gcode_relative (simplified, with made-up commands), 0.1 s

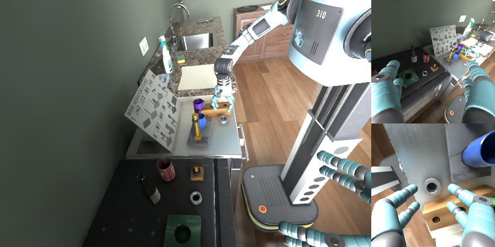R 365 -138 104, 5 13 -99, 92 -38 0, 51, tips 18 -34 131, 19 33 131, -19 34 131, -19 -34 131. L 323 466 400, 64 -68 -36, -69 -71 11, 112, tips 19 66 131, 19 -66 131, -19 -66 131, -19 66 131. Base. Camera 470 578 677, 11 -73 -67, -99 -1 -15

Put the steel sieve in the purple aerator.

T1 G91 G1 X0.1 Y-0.3 Z-11.0 A-0.2 B-0.1 C1.4 S51.6
